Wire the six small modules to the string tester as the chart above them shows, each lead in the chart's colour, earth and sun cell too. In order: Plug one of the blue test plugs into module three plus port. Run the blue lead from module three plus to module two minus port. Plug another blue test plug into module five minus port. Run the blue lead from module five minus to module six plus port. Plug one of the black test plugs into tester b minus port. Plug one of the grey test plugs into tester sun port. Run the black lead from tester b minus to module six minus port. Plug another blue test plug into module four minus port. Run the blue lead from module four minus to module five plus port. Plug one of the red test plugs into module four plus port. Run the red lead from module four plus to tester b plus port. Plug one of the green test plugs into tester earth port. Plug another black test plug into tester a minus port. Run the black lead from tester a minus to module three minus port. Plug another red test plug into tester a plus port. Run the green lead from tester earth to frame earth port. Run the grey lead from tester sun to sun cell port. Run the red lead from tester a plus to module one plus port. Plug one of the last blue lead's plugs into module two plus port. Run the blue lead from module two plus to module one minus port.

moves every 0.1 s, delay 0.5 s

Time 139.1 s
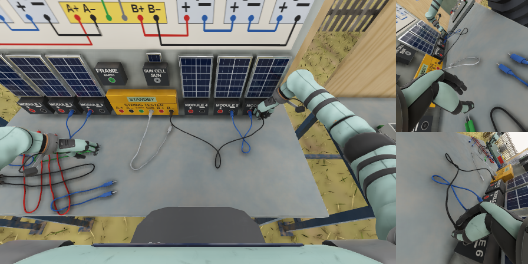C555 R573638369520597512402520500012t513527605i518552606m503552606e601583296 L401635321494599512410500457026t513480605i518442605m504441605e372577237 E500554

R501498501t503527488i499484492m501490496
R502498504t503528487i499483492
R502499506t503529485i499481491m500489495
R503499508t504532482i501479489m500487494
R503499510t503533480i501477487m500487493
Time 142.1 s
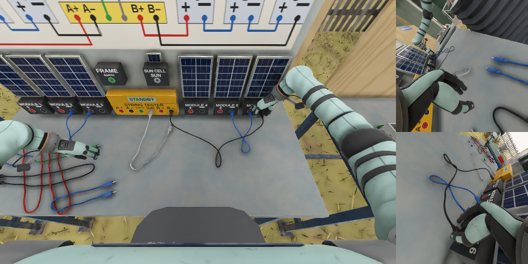C555 R573636371521597512402521500022t514523604i518557605m503557605e600581297 L402635319499599514401500490026t513480605i518442605m504441605e372578242 E500554

R530503456500508505500 L510506484500526500500
R531506458500509505500 L509507486500526499500
R533509460501509505500 L508508487499526499500
R534511461502509505500 L507508489499527499500
R534511463502510505500 L505508491500526499500
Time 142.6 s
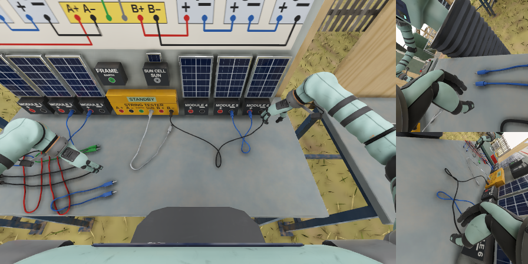C555 R578628352518598511402516512027t512519604i518559605m503559605e618580280 L408638309509599513410503544026t513480605i518442605m504441605e373579247 E500554

R527509472502511504500 L503506494500521500500
R518507482501510504500 L501505497500515500500
R509503490501506503500 L500502499500508500500
hold
hold
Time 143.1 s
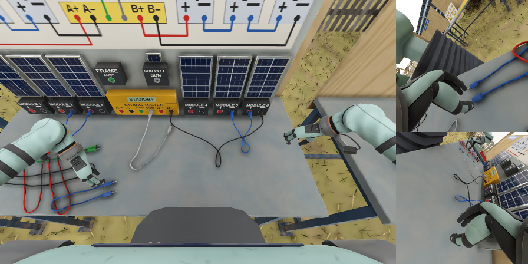C555 R593631332511599511404508527027t512519604i518559605m503559605e632577251 L413642302515599507440504580026t513480605i518442605m504441605e375582253 E500554

hold
hold
L500499499
L499500499
hold
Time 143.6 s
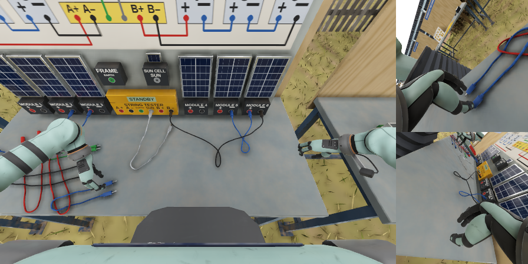C555 R604635321506599513409500542027t512519604i518559605m503559605e633575239 L414645300518598502466504594026t513480605i518442605m504441605e377583258 E500554

hold
hold
L500504499
L500510499500500499500
L500513499
L499514499500499500500
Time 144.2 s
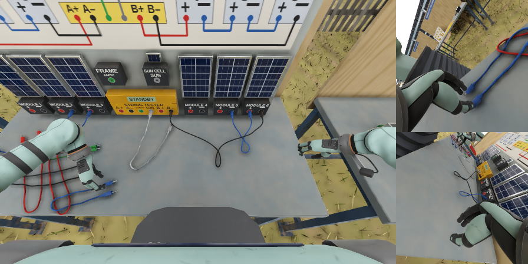C555 R604635321506599513409500541027t512519604i518559605m503559605e633575239 L414645300517598502466504594026t513480605i518442605m504441605e377583258 E500554

L499512499
L500508499
L500505499e504507499
L500503499
hold
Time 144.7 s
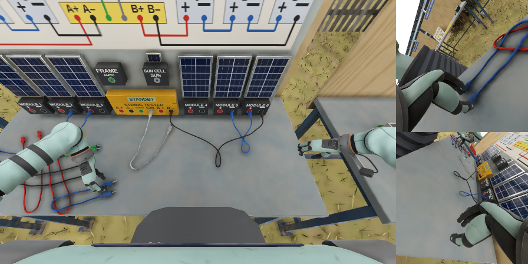C555 R604635321506599513409500541027t512519604i518559605m503559605e633575239 L414650300518598502466505594026t513480605i518442605m504441605e378586257 E500554

hold
Lt500494500i499503501m500505500
hold
Li500504500m500505500
Lt500494500i500506500m500505500
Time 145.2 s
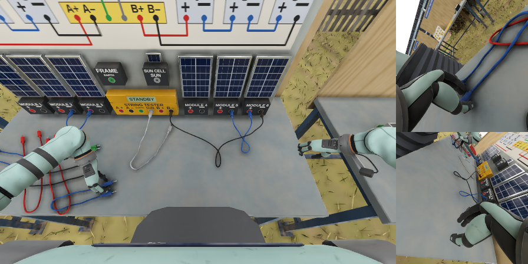C555 R604635321506599513409500541027t512519604i518559605m503559605e633575239 L414654300518598502465505594026t513480605i518442605m504441605e380590257 E500554

L500500499t500494500i500506500m500505500
Lt501494500i500506500m500505500
Lt501493500i500506500m500506500
Lt501494498i500503499m500502499
Lt502487496i499507497m500503498
Lt503480492i499511495m500505497
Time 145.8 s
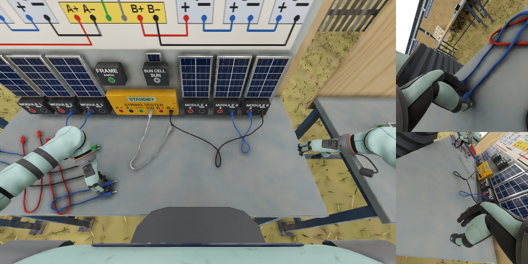C555 R604635321506599513409500541027t512519604i518559605m503559605e633575239 L414654300518598502465504594016t512475605i518446606m504447605e380590257 E500554

Lt503478492i499513495m500506497
Lt503479492m500507497
L500497499m500508497
L500493499i500514495
L500483502500499500500t502482493i500512495m500506497
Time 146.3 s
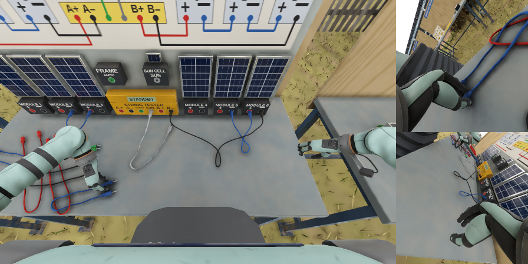C555 R604635321506599513409500541027t512519604i518559605m503559605e633575239 L414654300518598502465504594009t512472605i517451606m504450606e380590257 E500554

L501471507500496500500t502485495i499510497
L506464513500492500500
L512462518500488500500t502482494i499511496
L519465522500487499500t502481493i500513495
L526470523501487499500t502479492i500514494m501507497
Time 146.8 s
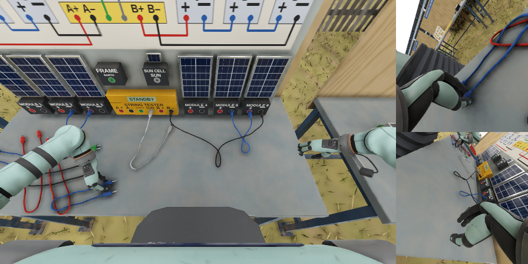C555 R604635321506599513409500541027t512519604i518559605m503559605e633575239 L414652300518598502465504593008t512471605i518451606m503451606e380589257 E500554

L532475523501487500500
L536479523500487500500i498513495
L538484522500487500500i498512495e514509520
L539488521501488500500
L540491521501489499500
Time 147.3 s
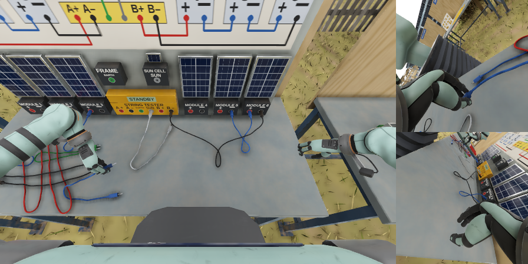C555 R604635321506599513409500541027t512519604i518559605m503559605e633575239 L421634310517598506448504585008t512472605i518451606m503451605e377580262 E500554

L541494520501489499500
L541496520501489500500
L542498520501489500500
L542499519501489500500
L542501519501489500500t504479492
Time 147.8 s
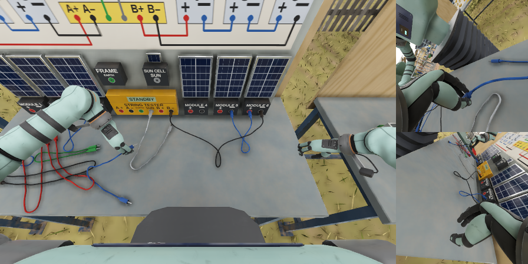C555 R604635321506599513409500541027t512519604i518559605m503559605e633575238 L441625323514598510429503570008t511472605i519452606m504450605e383582274 E500554

L541503520501489500500
L541505520501489500500e533512516
L541506520501489500500
L540507521501488500500
L539508522502487500500
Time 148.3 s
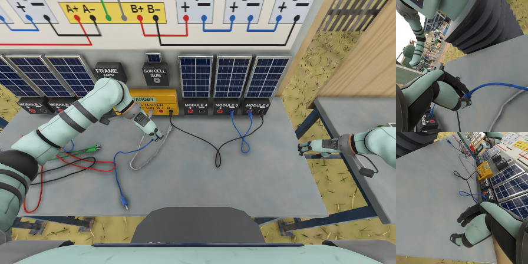C555 R604635321506599513409500541027t512519604i518559605m503559605e633575238 L465624335511598513416502554008t511472605i519452606m504450605e396587286 E500554

L538510522502487500500
L536512523501486500500
L533514526501484501500
L525514525502484501500
L514512523502486500500
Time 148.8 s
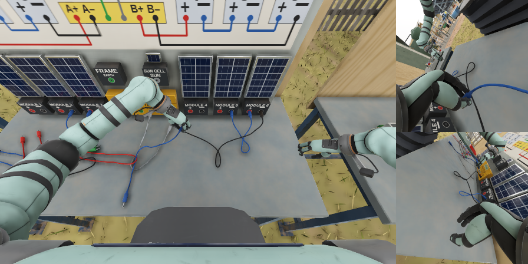C555 R603635321506599513409500541027t512519604i518559605m503559605e633575238 L488628347507599515406502534008t512472605i519452606m504451605e414591296 E500554

L505508518501490500500
L500504512
L499500507
L499499502
L498499500501499500500t504484495i498509497m500505498
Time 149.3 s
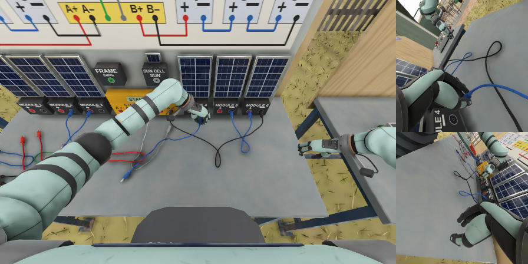C555 R603635321506599513409500541027t512519604i518559605m503559605e633575238 L504634359502599517400500510008t512472605i519452606m504451605e433592302 E500554

hold
Li498509496
Li499510496
hold
hold
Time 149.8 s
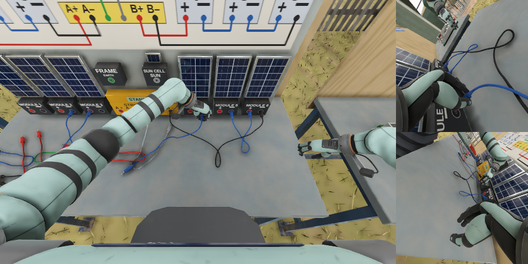C555 R603635321506599513409500541027t512519604i518559605m503559605e633575238 L506637366501598518400501501008t512472605i519452606m504450605e439590303 E500554

hold
L499499500
L499499501
L500499503
L500498504
L499498503
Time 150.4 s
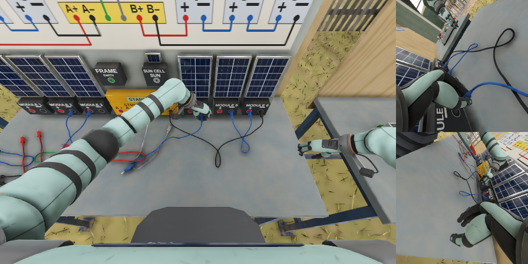C555 R603635321506599513409500541027t512519604i518559605m503559605e633575238 L506637366500598518400500500008t513472605i517451606m504451605e438591303 E500554

L499498502
L499499502
L499499502
L499498502
L499498502t502484495
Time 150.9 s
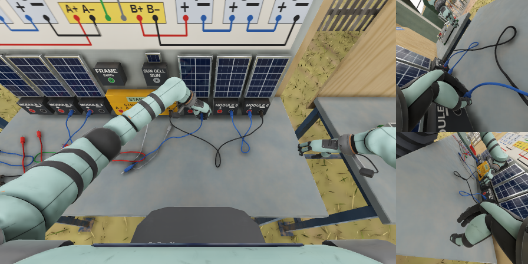C555 R603635321506599513409500541027t512519604i518559605m503559605e633575238 L506637368500598518400500500008t513472605i517451606m504451605e440590304 E500554

L499498504t501484494i500511496m500506498
L498498505t501482493i500512495m500506497
L499499499t501480492i499513495m500507497
L499499498t501479492i498514494
Lt501479492
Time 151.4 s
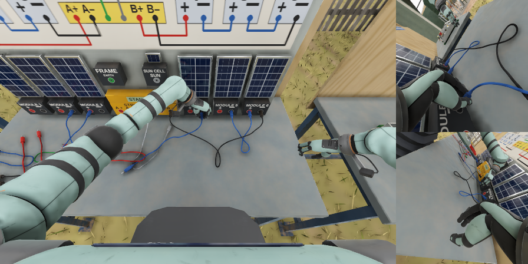C555 R603635321506599513409500541027t512519604i518559605m503559605e633575238 L506637370500598518400500500008t513472605i517451606m504451605e441589305 E500554

hold
hold
hold
L497498501
L497499502
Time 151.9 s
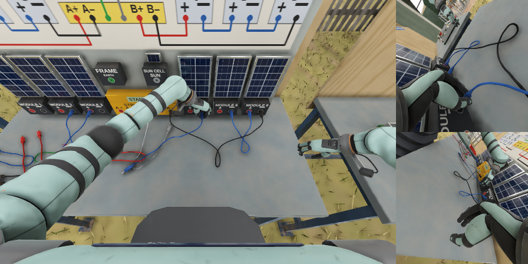C555 R603635321506599513409500541027t512519604i518559605m503559605e633575238 L506637370501598518400500500008t513472605i517451605m504451605e442588305 E500554

L497499504
L498498505
L498498505
hold
hold
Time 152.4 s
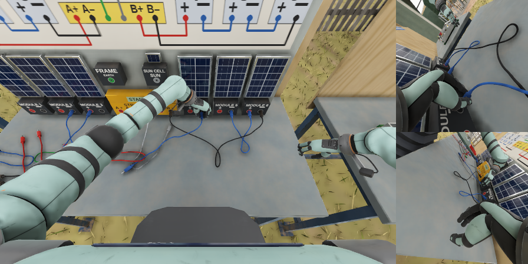C555 R603635321506599513409500541027t512519604i518559605m503559605e633575239 L506637370501598518400500500008t513472605i516451605m504451605e442588305 E500554

L498499502t500484495i500510497m500505498
L498499503t500495498i500503499m500502499
L498499503t500501500i500499500m500499500
Lt500501500m500499500
L498500497500500501500t499501500i500498500m500498500
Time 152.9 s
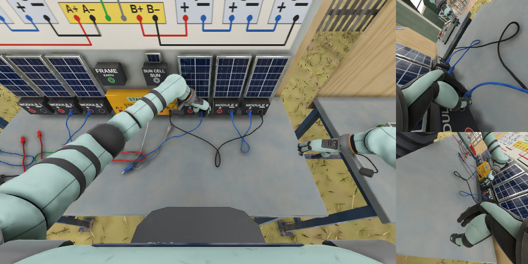C555 R603635321506599513409500541027t512519604i518559605m503559605e633575239 L506637372501598518400501500008t513472605i516451605m504451605e443587306 E500554

L498501492499501501500t499502500i500498500m500498500
L498500492t499505500i500495500m500495500
Lt500503500i501497500
Lm500498500
hold
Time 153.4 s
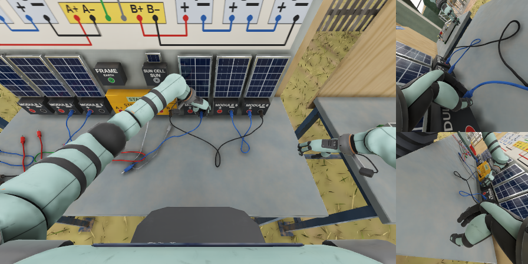C555 R603635321506599513409500541027t512519604i518559605m503559605e633575238 L506637372500598518400500500012t513474605i516449606m504449606e443587306 E500554

hold
hold
hold
L498498499
hold
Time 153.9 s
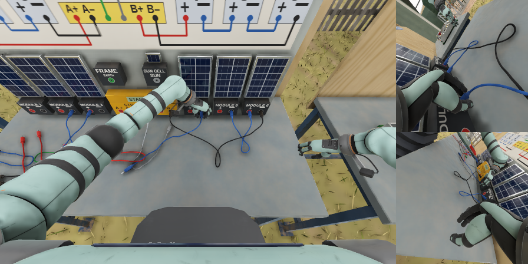C555 R603635321506599513409500541027t512519604i518559605m503559605e633575238 L505638370500598517400500501020t513477605i517445606m504444606e442588305 E500554

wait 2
Lt500492500i500506500m500506500
L500498499
Lt500493499i500507499m500506499
Li500503499m500502499
Lt502482493i500511496m500506497
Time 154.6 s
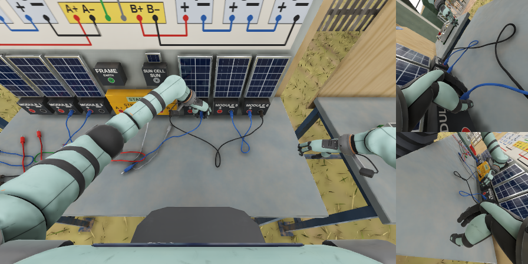C555 R603635321506599513409500541027t512519604i518559605m503559605e633575238 L505638370500599517400500501019t513477605i517445606m504445606e442588305 E500554

Lt504469485i499519491m500510495
Lt505462477i499526486m500514493
Lt505467481i497521489m501513493
L498498500t504473487i497516493m501512495
L497497504500499499500t505471485i498518491m501513494
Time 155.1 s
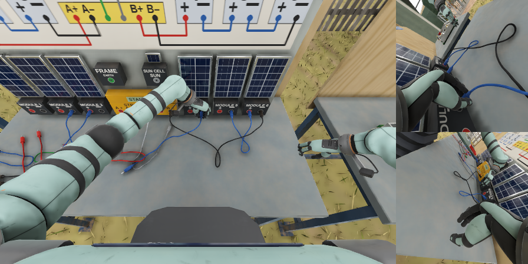C555 R603635321506599513409500541027t512519604i518559605m503559605e633575238 L505638370500599517400500501010t513472605i517450606m504449606e442588305 E500554

L497498506t505468482i497521489m501514493
L496498508t505466479i497523487m501516492
L495498511t505465479m501515493
L495499513
L494499514i497524487
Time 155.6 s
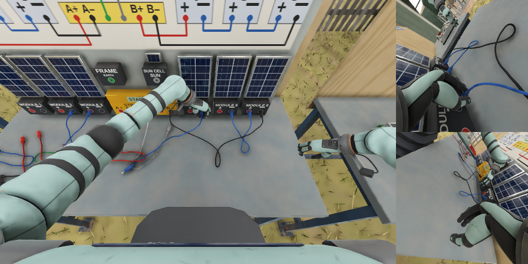C555 R603635321506599513409500541027t512519604i518559605m503559605e633575238 L505638370500599517400500501005t513469604i520452605m503448606e442588305 E500554

L494498514
hold
L497499513501498500500
L499499510
L500498503
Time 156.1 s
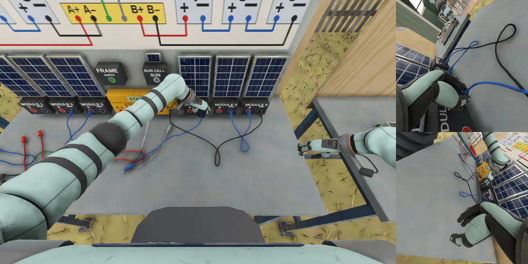C554 R603635322506599513409500541027t512519604i518559605m503559605e632575241 L504638373501599517400500502005t514467604i519451605m504447606e444586309 E500554

L501498501
hold
L500498502
hold
hold
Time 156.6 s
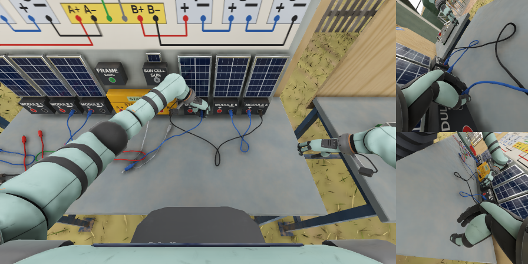C555 R603635322506599513409500541027t512519604i518559605m503559605e632575241 L505638373500599517400500502005t515466603i520450606m504447606e445586309 E500554

L498498505t505466478i497526486
L496498507t505466477
L495498509i497526485m500517492
L495498512
L494498514
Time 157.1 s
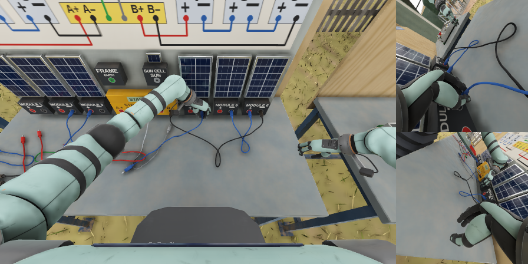C555 R603635321506599513409500541027t512519604i518559605m503559605e633575239 L505638371500598517400500501005t514466604i519451605m504447606e443588306 E500554

L494498515
L493499516
hold
L495498515
L499497511
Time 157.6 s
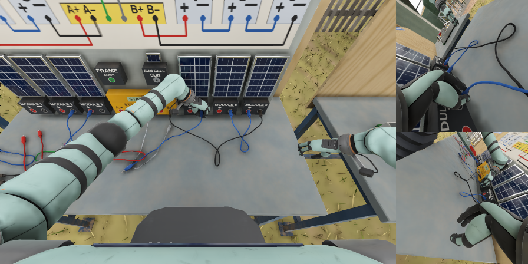C555 R603635322506599513409500541027t512519604i518559605m503559605e632575241 L504638373500599517400500502005t514466603i519450606m501446606e443587308 E500554

L500496504
L502497498
L502497498
hold
hold
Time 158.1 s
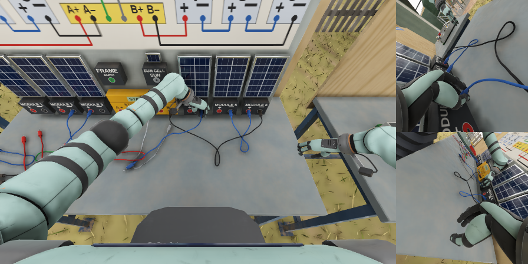C555 R603635322506599513409500541027t512519604i518559605m503559605e632575241 L504638374500599517400500502004t514464602i520449606m500445606e445585309 E500554

hold
L500497499t505473485i498520490m504514494
L499497499t502490497i499507498m502505499
L499496499t501500500i500499500m499500500
L499495498t500501500i499499500m499499500
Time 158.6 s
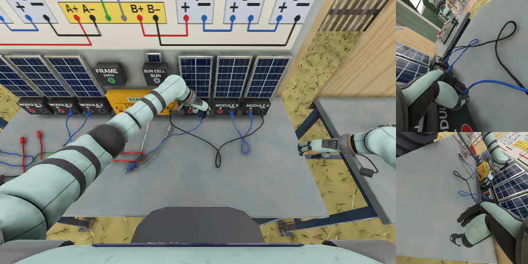C555 R603635321506599513409500541027t512519604i518559605m503559605e633575238 L505638371500598517400500501004t512465603i518450605m500446606e443588305 E500554

L499491496t500501499i499498499m499498499
L498487494500499500500t500501499i500499499m500498499
L497483491500492500500t501506500i500495500m500495500
L495480488500483499500t501510501i500494500m502496499
L489480490499477499500t501509501m503499499
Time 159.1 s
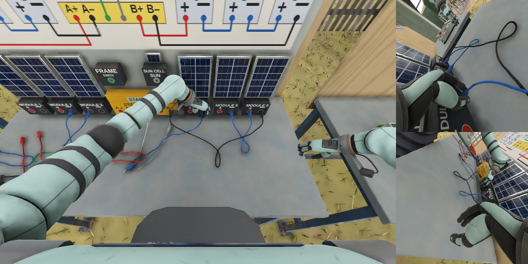C555 R603635321506599513409500541027t512519604i518559605m503559605e633575238 L505638371500598517400500500008t512467603i519449606m500445607e442588305 E500554

L483482495499474499500t500506501
L478484498499472499500m502501500
L473486498499472499500
L468488497499472498500t500501500
L464489495499472498500
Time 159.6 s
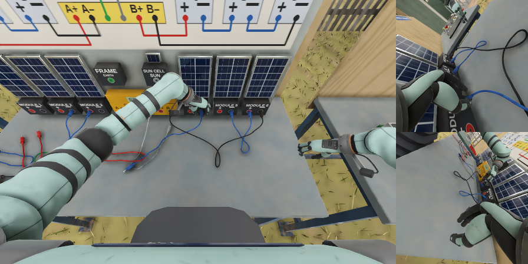C555 R603635321506599513409500541027t512519604i518559605m503559605e633575238 L503630367497598517402500483020t513475603i518443605m501440606e434590304 E500554

L461491491499473499500
L458493487499473499500
L457497483499472499500
L457500478500472499500
L457503473500473499500
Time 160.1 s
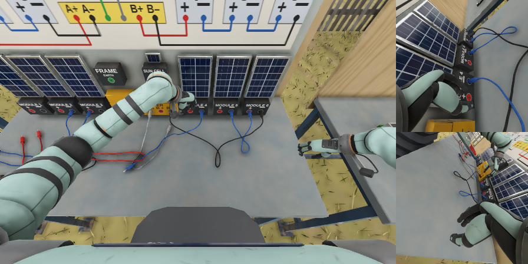C555 R603635321506599513409500541027t512519604i518559605m503559605e633575238 L489623366492599513424502435025t512479604i518442605m503441605e421592299 E500554

L458506469499473500500
L461509466499474500500
L463512465500475500500
L466515463500475500500
L469518461499475499500
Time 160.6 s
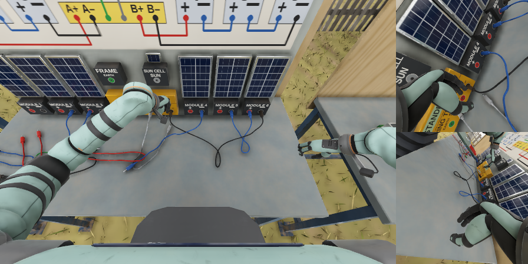C555 R603635321506599513409500541027t512519604i518559605m503559605e633575238 L466621357489599507468503405025t512480604i518442605m503441605e408597288 E500554

L471521462499474499500
L474525462500473500500
L480528466500473500500
L485529471499473500500
L492524481499479500500
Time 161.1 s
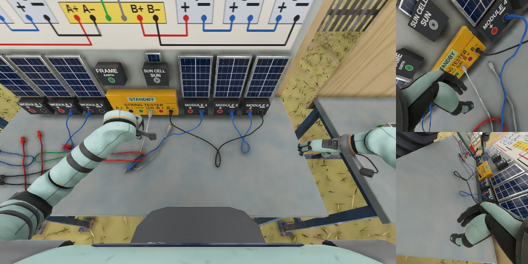C555 R604635321506599513409500541027t512519604i518559605m503559605e633575238 L447626340488599503511504401025t512480604i518442605m503441605e400605269 E500554

L497518490500486500500
L499510496500493500500
L500503499499498500500
hold
hold
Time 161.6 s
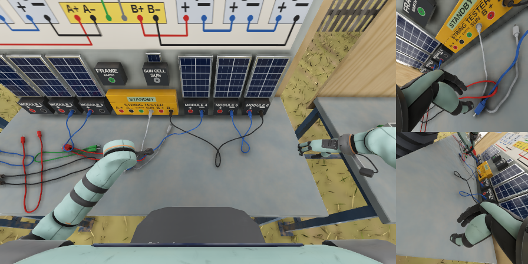C555 R604635321506599513409500541027t512519604i518559605m503559605e633575239 L434640321490600498558504419025t512480604i518442605m503441605e406616247 E500554

L499501499503503497500
L498504499507506493500
L498509498508507490500
L498512498508507490500e466479491
L498512498505505493500
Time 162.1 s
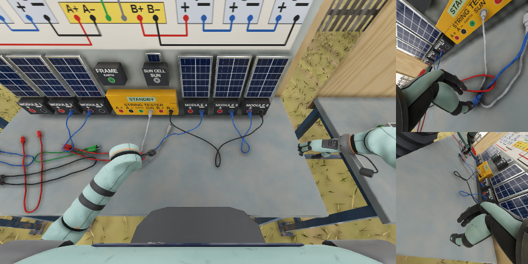C555 R603635321506599513409500541027t512519604i518559605m503559605e633575239 L434645319491600496569503427025t512480604i518442605m503441605e411619244 E500554

L499511499
L500508500
L500504500
hold
Li499499500
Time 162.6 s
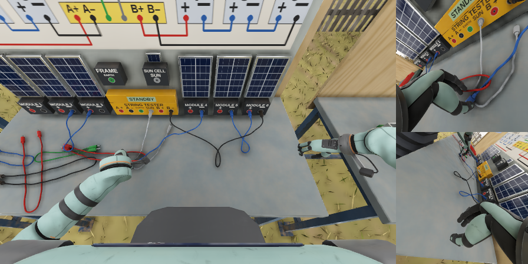C555 R603635321506599513409500541027t512519604i518559605m503559605e633575239 L434649319503600508562504421025t512480604i518442605m503441605e398611241 E500554

hold
hold
Li500500501
hold
hold
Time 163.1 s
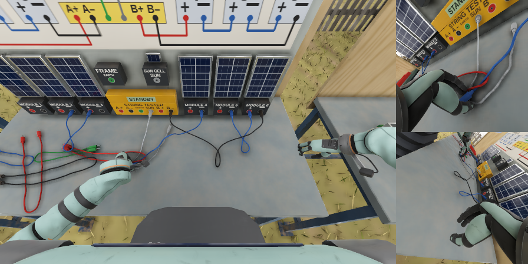C555 R603635321506599513409500541027t512519604i518559605m503559605e633575239 L434653319506599509560503420025t512480604i518442605m503441605e396610240 E500554

hold
L499501500
hold
Li500499500
L499500499
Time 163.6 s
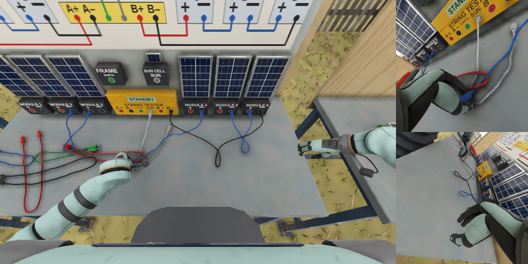C555 R603635321506599513409500541027t512519604i518559605m503559605e633575239 L434653319506599509560503420025t512480604i518442606m503441605e396610240 E500554

hold
hold
Lt500498500i500504500m500503500
Lt500496500i500506500m500505500
Li500506500m500505500
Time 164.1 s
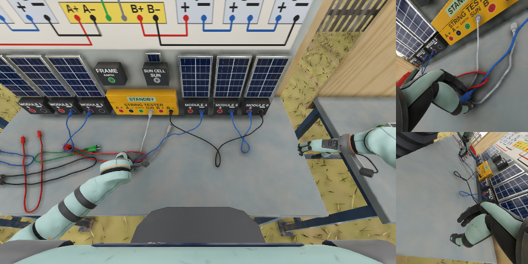C555 R603635321506599513409500541027t512519604i518559605m503559605e633575239 L434654319506599509560504420025t512480604i518442606m503441605e396610240 E500554

Lt500496500i500507499m500505500
Li500508499m500505500
Lt500502500i500508499m500505500
Li500507499m500505500
Li500502499m500505500
Lm500506499
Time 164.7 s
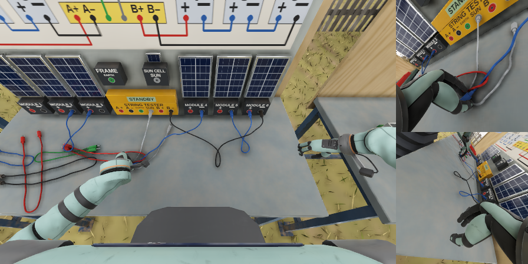C555 R603635321506599513409500541027t512519604i518559605m503559605e633575239 L434654319506599509560504420019t513477604i518445606m503445605e396610240 E500554

Lm500506499
Lt500496499i499503499m500501499
Lt501488498i499508498m500502499
Lt502481495i499512496m501504497
Lt502480494i499512496m501506497
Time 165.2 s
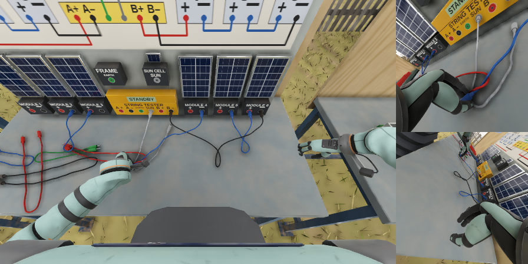C555 R603635321506599513409500541027t512519604i518559605m503559605e633575239 L434654319506599509560504420014t512478604i518451606m503452606e396610240 E500554

Li499511496m500507497
Lm500508497
Lt501481494i500512495
L499495500m501508496
L499489500500501500500
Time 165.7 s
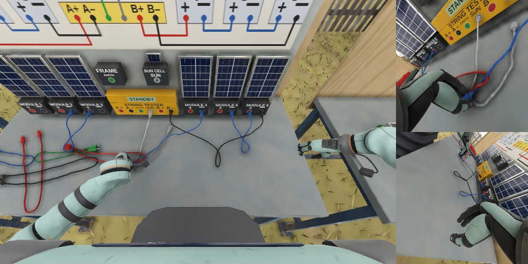C555 R603635321506599513409500541027t512519604i518559605m503559605e633575239 L434654319506599509560503420009t513476604i517453605m503454606e396610240 E500554

L501478505500506500500
L502469511500512501500e485487516
L506467520499519501500
L511468528499524501500
L515470532499525501500
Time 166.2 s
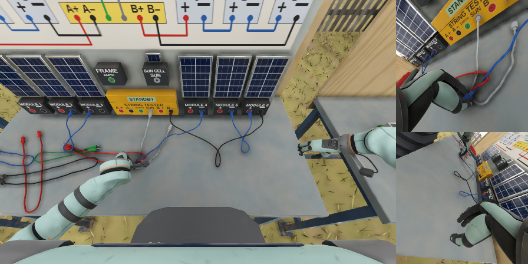C555 R603635321506599513409500541027t512519604i518559605m503559605e633575239 L434653319506599509560503420008t513475604i518454605m504454606e396610240 E500554

L519473533499524501500
L524476532500524500500
L527478531500524500500
L530481529500525501500
L533483527500525501500
